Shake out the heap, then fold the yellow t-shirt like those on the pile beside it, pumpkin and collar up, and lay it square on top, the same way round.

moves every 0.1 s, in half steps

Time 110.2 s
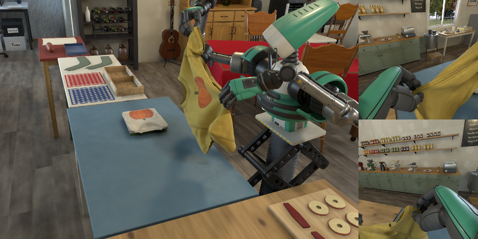C527 R515563567509569428410475464000t518544622i521559625m504557625r487552622l472555609e534609654 L545606497473579554595515527000t516456622i521441625m504442625r488446622l473444609e653610448

R495484487505504511500 L480556526526514497500
R496486486505504511500 L478556528524514498500
R498488484504504509500 L477554531524514498500e483512498
R497490482504502509500 L476552533524514498500
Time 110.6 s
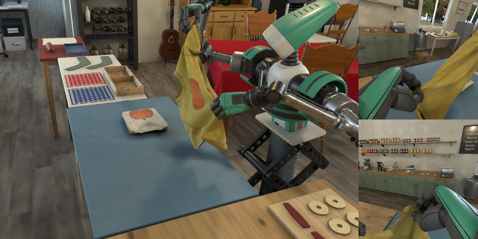C527 R514560564503572431411470465000t518544622i521559625m504557625r487552622l472555609e532606651 L542616502480570568598509520000t516456622i521441625m504442625r488446622l473444609e651613448

R497490482504502509500 L476552533524512498500
R499492482505504511500 L476552533524512496500
R501492479505504511500 L476550535524514498500
R500494477504504509500 L475548538524514498500
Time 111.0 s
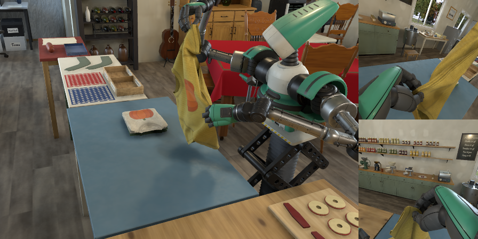C527 R513559560495575434413464466000t518544622i521559625m504557625r487552622l472555609e531603648 L536628511490556582599504510000t516456622i521441625m504442625r488446622l473444609e645618448

R500496477504502509500 L473546538524514498500
R500498477505502511500 L473544540524514498500
R502498477505504511500 L473544540524514498500
R504498474504504509500 L474544542524512496500
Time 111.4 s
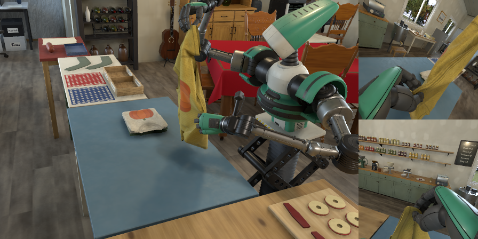C527 R513558555489577437415460466000t518544621i521559625m504557625r487552622l472555609e531601644 L531637519500541591600501500000t516456622i521441625m504442625r488446622l473444609e636627449

R504500474504504509500 L474544542524512496500
R501502473504502509500e499488488 L474542542526514497500
R502500475505502511500 L473540540524514498500
R501498479504502509500 L478534535520510499500
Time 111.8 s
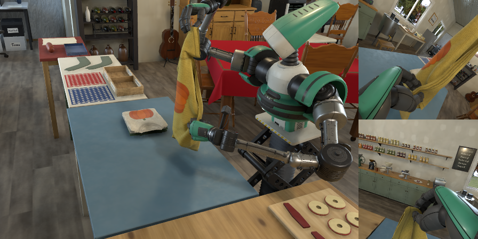C527 R513559550483578439417456466000t518544621i521559625m504557625r487552622l472555609e530598641 L526644527509526596600500491000t516456622i521441625m504442625r488446622l473444609e626639455

R502500485502502506500 L482526527514506498500
R502498491 L491514515
hold
L500500500500500500500
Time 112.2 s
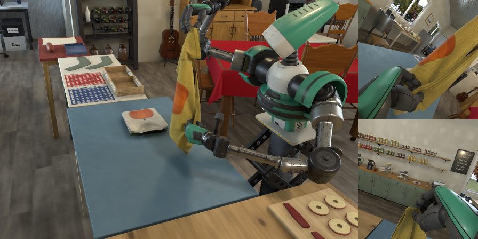C527 R513559548480578441418453467000t518544621i521559625m504557625r487552622l472555609e530598640 L523648532513518598599500487000t516456622i521441625m504442625r488446622l473444609e622644458

hold
hold
hold
hold
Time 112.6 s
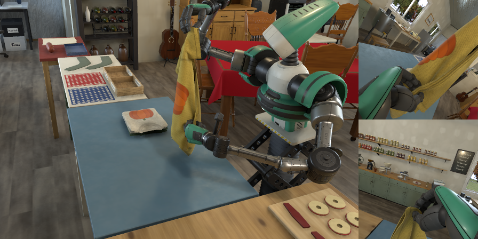C527 R513559548480578440418453467000t518544621i521559625m504557625r487552622l472555609e530598640 L523648532513517598599500487000t516456622i521441625m504442625r488446622l473444609e622644458

hold
hold
hold
hold
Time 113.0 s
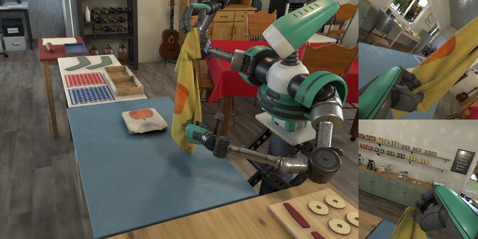C527 R513559548480578440418453467000t518544621i521559625m504557625r487552622l472555609e530598640 L523648532513518598599500487000t516456622i521441625m504442625r488446622l473444609e622644458

hold
hold
hold
hold
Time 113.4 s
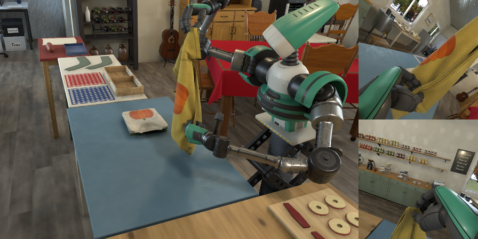C527 R513559548480578440418453467000t518544621i521559625m504557625r487552622l472555609e530598640 L523648532513518598599500487000t516456622i521441625m504442625r488446622l473444609e622644458

hold
hold
hold
hold
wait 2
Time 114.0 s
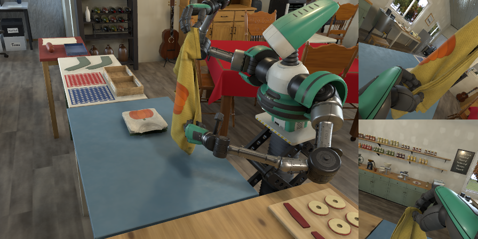C527 R513559548480578440418453467000t518544621i521559625m504557625r487552622l472555609e530598640 L523648532513518598599500487000t516456622i521441625m504442625r488446622l473444609e622644458

hold
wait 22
Lt501489495i499510496
Lt500497498i499504498m500500499r500495500l499495500
Lt499511502i500496500m500494500r500491500l500490500
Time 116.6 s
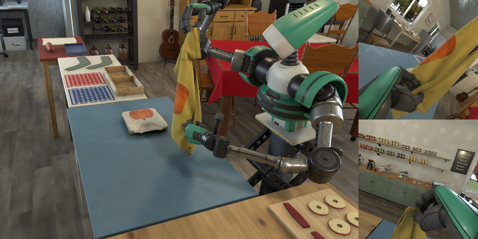C527 R513559548480578440418453467000t518544621i521559625m504557625r487552622l472555609e530598640 L523648532513518598599500487001t516457622i521441625m504441625r488444622l472441609e622644458

Lt499518503i500491501m500490501r500487500l499488500
Lt499518503i501490501m500491501r500490500l500492500
Lt499510501i500494500m500495500r500493500l500494500
Lm500499500r500497500
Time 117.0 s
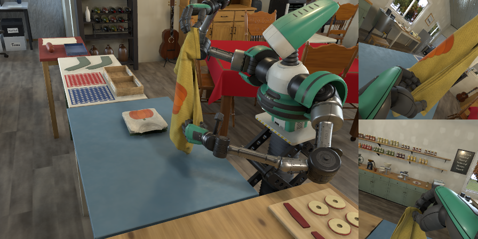C527 R513559548480578440418453467000t518544621i521559625m504557625r487552622l472555609e530598640 L523648532513518598599500487028t515475625i521432625m504431625r488432622l472430609e622644458

hold
hold
hold
hold
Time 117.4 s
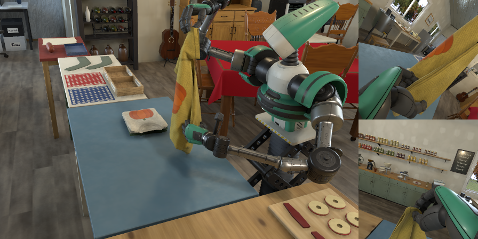C527 R513559548480578440418453467000t518544621i521559625m504557625r487552622l472555609e530598640 L523648532513518598599500487028t515475624i521432625m504432625r488431622l472429609e622644458

hold
hold
hold
hold
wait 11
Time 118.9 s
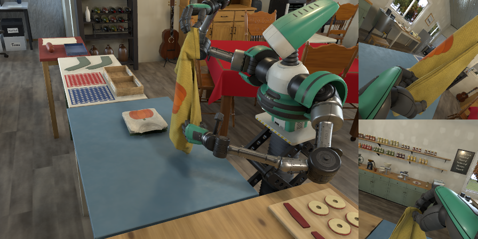C527 R513559548480578440418453467000t518544621i521559625m504557625r487552622l472555609e530598640 L523648532513518598599500487028t515475624i521432625m504432625r488431622l472429609e622644458

L501498496
L501498489
L501496481
L500496477e505490495
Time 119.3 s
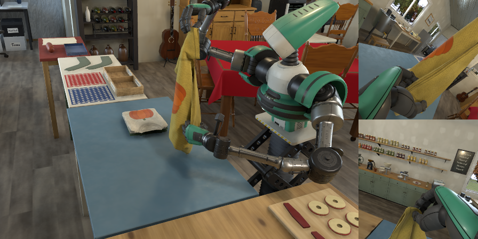C527 R513559548480578440418453467000t518544621i521559625m504557625r487552622l472555609e530598640 L523648529513517598599500487028t515475624i521432625m504432625r488431622l472429609e623644458

L500494475
L500494475
L501496479
L500498485
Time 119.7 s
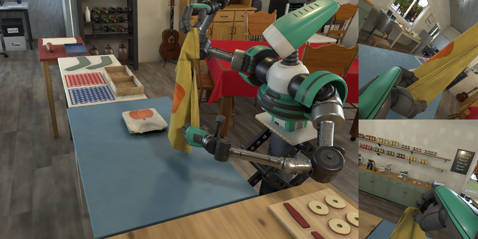C527 R513559548480578440418453467000t518544621i521559625m504557625r487552622l472555609e530598640 L523647525513518598599500487028t515475624i521432625m504432625r488431622l472429609e624642457

L500498492
hold
hold
hold
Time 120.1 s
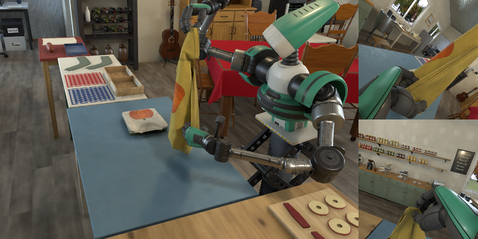C527 R513559548480578440418453467000t518544621i521559625m504557625r487552622l472555609e530598640 L523647524513518598599500487028t515475624i521432625m504432625r488431622l472429609e624642457

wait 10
Lt500498500m500501500r500501500l500502500
Lt500497500r500505500l500505500
Lt501492498i500503499m500502499r500506500l500505500
Lt500497500i500502500m500503500r500502500l500502500
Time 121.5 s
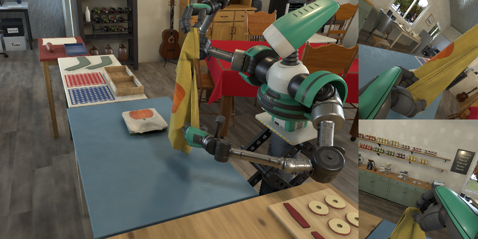C527 R513559548480578440418453467000t518544622i521559625m504557625r487552622l472555609e530598640 L523647524513517598599500487024t515471624i521432625m504433625r488435622l472433610e624642457

Li500503500m500503500r500501500
Li500502501
Lt500497499i500501500r500503500l500503500
Lt501500500r500501500l500502500
Lt500498500i500501500m500501500r500502500l500503500
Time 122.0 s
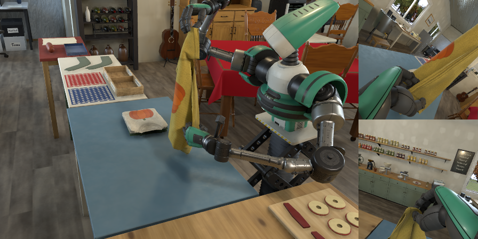C527 R513559548480578440418453467000t518544622i521559625m504557625r487552622l472555609e530598640 L523647524513518598599500487019t515469624i521435625m504436625r488437622l472435610e624642457

Lt501493498i500504499m500502499r500503500l500503500
Lt500499500i500502500m500503500r500501500l501500500
Lt500498500m500501500r500502500l500502500
Lt499505502i500498501m500499501r500499500l500499500
Lt499500500i501500500m500501500r500501500l500501500
Lt500492498i500505499m500503499r500503500l500503500
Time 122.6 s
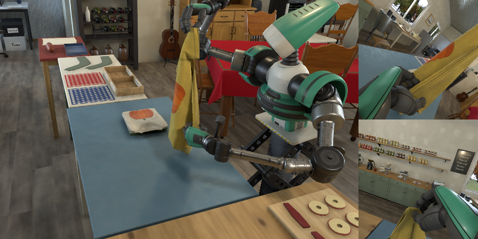C527 R513559548480578440418453467000t518544622i521559625m504557625r487552622l472555609e530598640 L523647524513518598599500487016t515468624i521437625m504437625r488439622l472437610e624642457

Lt500498500i500503500m500503500r500501500l500501500
Lt500497500i500501500m500501500r500502500l500502500
Lt500504501r500499500l500500499
Lt500499500i500501500r500501500l500501500
Lt501493498i500504499m500502499r500503500l500503500
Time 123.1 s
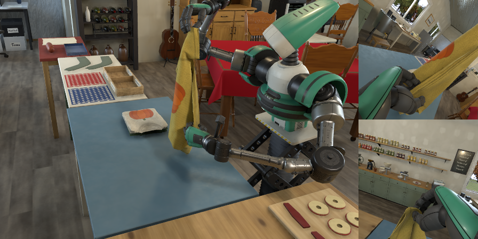C527 R513559548480578440418453467000t518544622i521559625m504557625r487552622l472555609e530598640 L523647524513518598599500487010t515465624i521439625m504440625r488441622l472440609e624642457

Lt500501500i500501500m500501500r500499500l500498500
Lr499500500l500501500
Li500499501r500497500l500497500
Lt500502501
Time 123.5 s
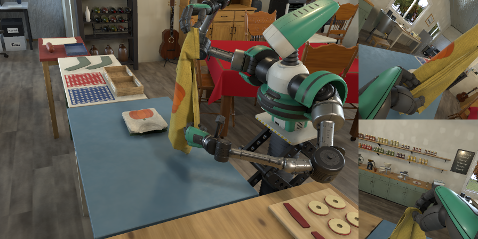C527 R513559548480578440418453467000t518544622i521559625m504557625r487552622l472555609e530598640 L523647524513517598599500487010t515465624i521440625m504441625r487441622l472439609e624642457

Lt500497500i500504500m500504500r500505500l500505500
Lt500496500i500505500r500505500l500505500
Lt500495500i500505500m500505500r500506500l500506500
Lt500496500i500505500m500505500r500506500l500506500
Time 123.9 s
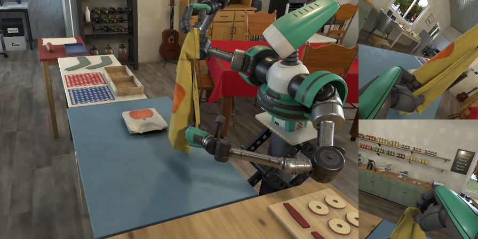C527 R513559548480578440418453467000t518544622i521559625m504557625r487552622l472555609e530598640 L523647524513517598599500487001t515462624i521445626m504445625r487446622l472445609e624642457

Lt500496500i500505500m500505500r500506500l500506500
Lt500495500i500506499m500505500r500506500l500506500
Lt500493500i500507499m500506500
Lt500494498i499505498m500502499
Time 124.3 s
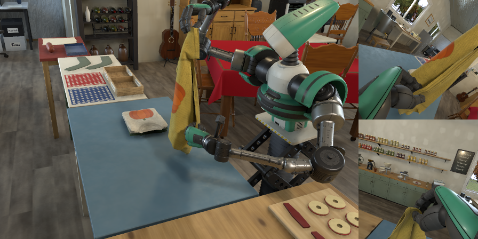C527 R513559548480578440418453467000t518544622i521559625m504557625r487552622l472555609e530598640 L523647524513517598599500487000t515462626i522447626m504448627r487453622l472451610e624642457

Lt501485495i498510497m500505497
Lt502476491i498514495m501508496
Lt503473490i499514495m501509496
hold
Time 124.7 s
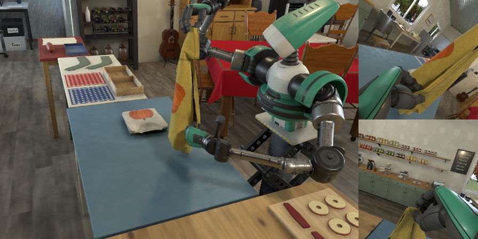C527 R513559548480578440418453467000t518544622i521559625m504557625r487552622l472555609e530598640 L523647524513517598599500487000t515462626i523449626m504448627r487453622l472451610e624642457

hold
hold
R502500506499500498500 L506488492496498501500
R501500512499498496500 L514476484490494501500
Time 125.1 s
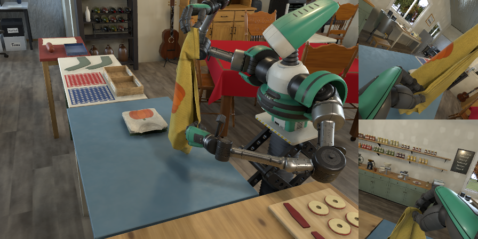C527 R513559548480578440418453467000t518544622i521559625m504557625r487552622l472555609e530598640 L524646523513518597599500487000t515463626i524450625m504448627r487453622l472451610e624641457

R501500520498498494500 L521466476482490503500
R500500525496498493500 L525460471478488504500
R500500525496498491500 L526456466476486502500t503474490
R500500525495496489500 L528454466476486502500
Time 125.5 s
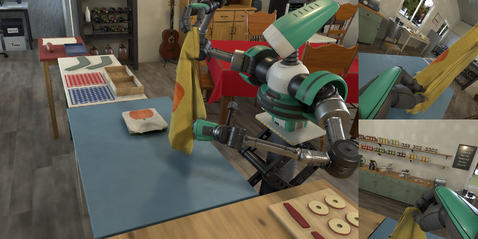C527 R513559553486577438416458467000t518544622i521559625m504557625r487552622l472555609e530600643 L528638516503534594600500497000t514462626i524451625m504449627r487453622l472451610e632632451

R500500525495496489500 L528454466476486502500
R500502525496498491500 L528454466476486502500
R500502525496498491500 L526452466476486502500
R502502524496496491500 L527452468476488502500
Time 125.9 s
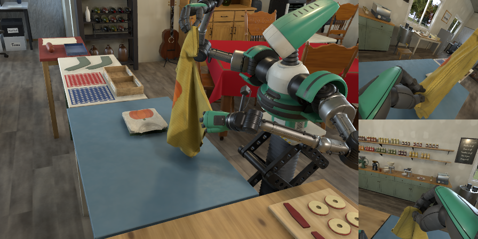C527 R514559558492576435414462466000t518544622i521559625m504557625r487552622l472555609e531602647 L534629509492550586600502507000t514461626i524451625m504449627r487453622l472451610e642622448

R500502525495496489500 L527452470476488502500
R502504522495496489500 L525452471476488502500
R501506520496498491500 L525450471476486502500
R503506520496498491500 L524448473474486503500
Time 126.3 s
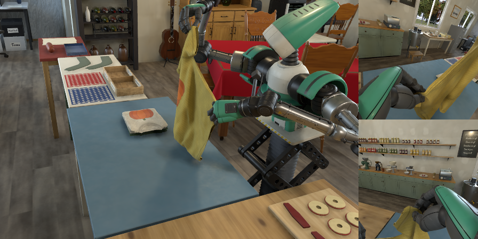C527 R514560562499574432412467466000t517544622i521559625m504557625r487552622l472555609e532605650 L538621503485562577599505515000t514461626i524451625m504449627r487453622l472451610e649615448

R505508517496498491500 L524448475474486503500
R503510518495496489500 L524446475476488502500
R502510516495496489500 L523446477476488502500
R504510515496496491500 L521446478476486504500
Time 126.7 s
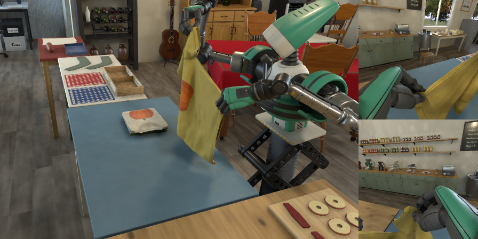C527 R515562565506571430410473465000t517544622i521559625m504557625r487552622l472555609e533608653 L543609497476576561596512524000t514461626i524451625m504449627r487453622l472451610e653611448

R505512513496498491500 L522446480476486502500
R507514513496498491500 L522444482476486502500
R507514511496496491500 L521442484476488502500
R506514509495496489500 L519442485476488502500
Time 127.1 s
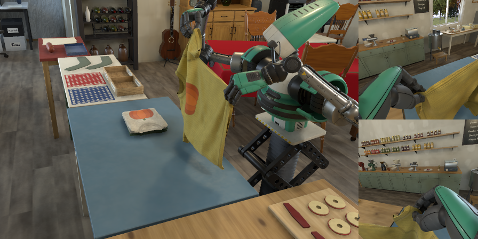C527 R516565568511568428410477464000t517544622i521559625m504557625r487552622l472555609e535611657 L547599493470583547594517530000t514461626i524451625m504449627r487453622l472451610e652608448

R506516507495496489500 L517442487476486502500e479478497
R505516505496498491500 L518446489476486502500e477478498
R507512504496498493500 L514454492480490503500
R505510503497498495500 L513466493486492502500
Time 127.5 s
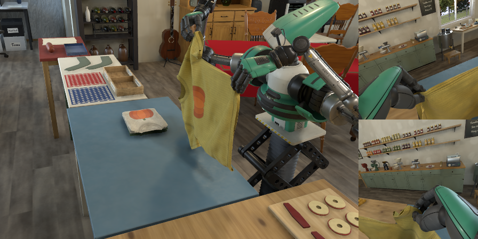C527 R518568569518564425409482463000t517544622i521559625m504557625r487552622l472555609e536614659 L551588489464589528590525536000t514461626i524451625m504449627r487453622l472451610e647605448

R502504501 L507478494492496500500
hold
hold
hold
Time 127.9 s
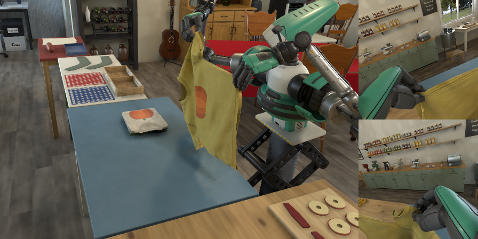C527 R518569569518564425409482463000t517544622i521559625m504557625r487552622l472555609e537615660 L551586489464590526590526536000t514461626i524451625m504449627r487453622l472451610e646604448

hold
hold
hold
hold
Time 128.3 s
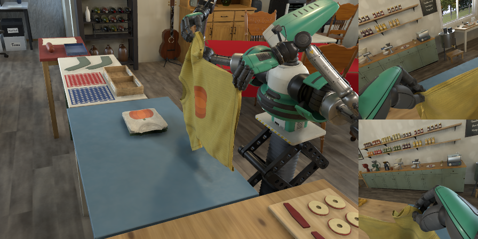C527 R518569569518564425409482463000t517544622i521559625m504557625r487552622l472555609e536615660 L551586489464590526590526536000t514461626i524451625m504449627r487453622l472451610e646604448

hold
hold
hold
hold
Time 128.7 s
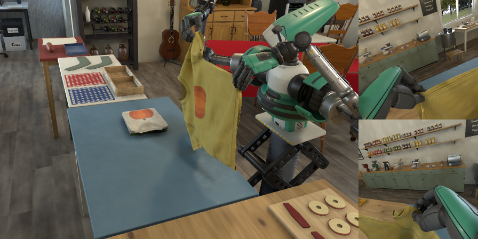C527 R518569569518564425409482463000t517544622i521559625m504557625r487552622l472555609e536615660 L551586489464590526590526536000t514461626i524451625m504449627r487453622l472451610e646604448

hold
hold
hold
hold
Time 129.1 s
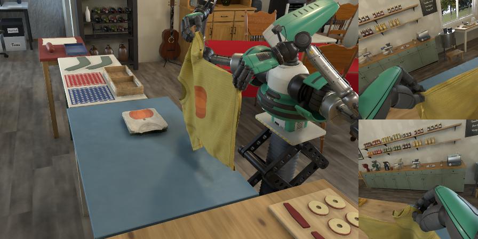C527 R518569569518564425409482463000t517544622i521559625m504557625r487552622l472555609e536615660 L551586489464590526590526536000t514461626i524451625m504449627r487453622l472451610e646604448

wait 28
R504498501 L504500501 B501499500
R510498499 L510500499 B504498500
R514500498 L514498498 B506497500
R516500498 L515498496 B508495500
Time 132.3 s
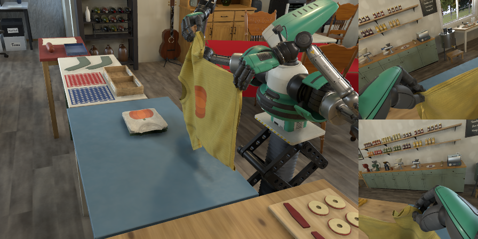C527 R519568569518564425409482463000t517544622i521559625m504557625r487552622l472555609e535615660 L552586489464590526590526536000t514461626i524451625m504449627r487453622l472451610e646604448

R520500497 L519500495 B510494500
R526498497e504492507 L526500497 B512493500
R528500497 L528500497 B512493499
R531500494 L532500496 B513492500
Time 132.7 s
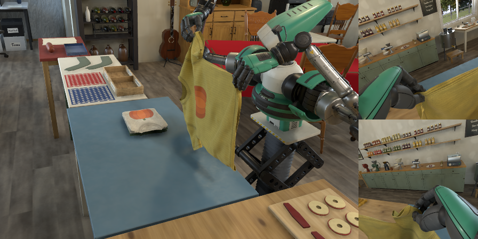C527 R518569569518564425409482463000t517544622i521559625m504557625r487552622l472555609e531614662 L551586489464590526590526536000t514461626i524451625m504449627r487453622l472451610e646604450

R532500496 L532498496 B514492500
R531498494 L531498494 B514492500
R530498494 L530500494 B513492499
R530500494 L530500494 B513492500
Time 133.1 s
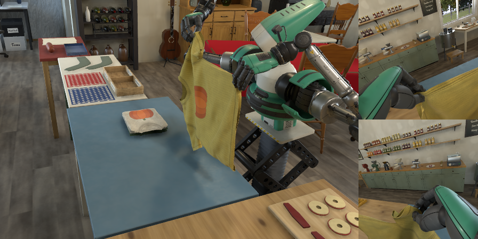C527 R518569568518564425409482463000t517544622i521559625m504557625r487552622l472555609e524613663 L551586489464590526590526536000t514461626i524451625m504449627r487453622l472451610e647605452

R528498497 L528498497 B512493500
R524498498499498498500 L524498498 B510494500
R520500497 L520500497 B508495500
R516498498 L516500498 B506496500
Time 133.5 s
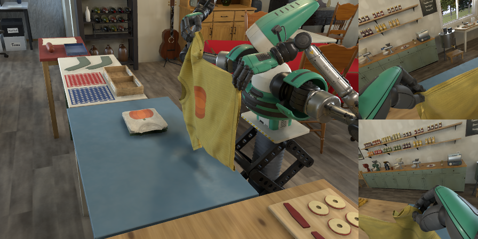C527 R518569569519564425409483462000t517544622i521559625m504557625r487552622l472555609e519612663 L551586489464590526590526536000t514461626i524451625m504449627r487453622l472451610e648605454

R510498499 L510498499 B504498500
hold
hold
L501500498
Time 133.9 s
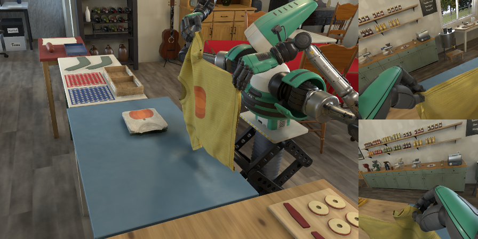C527 R518569569519564425409483462000t517544622i521559625m504557625r487552622l472555609e518612663 L551586489464590526590526536000t514461626i524451625m504449627r487453622l472451610e648605455

hold
hold
hold
R507500504499500498500 L507500502503500497500
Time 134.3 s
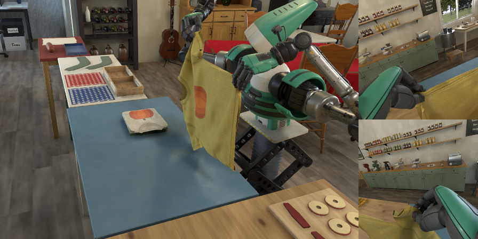C527 R518569569519564425409483462000t517544622i521559625m504557625r487552622l472555609e518612663 L551586489464590526590525536000t514461626i524451625m504449627r487453622l472451610e648605455

R517502508499500496500 L516502506505500497500
R526504514500500492500 L527504509509500494500
R534506518499500490500 L535506514513502493500
R536506519499500490500 L537506513514502490500
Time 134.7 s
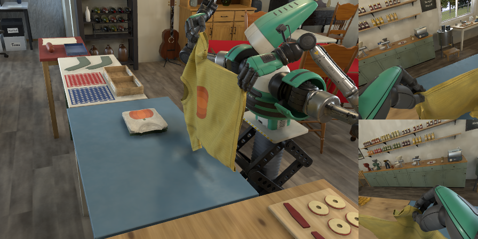C527 R523570571522562425408487463000t517544622i521559625m504557625r487552622l472555609e519612665 L556587491468589531591520537000t514461626i524451625m504449627r487453622l472451610e652606456

R536508518499498490500 L537506513516500490500
R536508518499498488500 L537506513516500490500
R536508518499500488500 L537506513514502490500
R536506519499500490500 L537506513514502490500
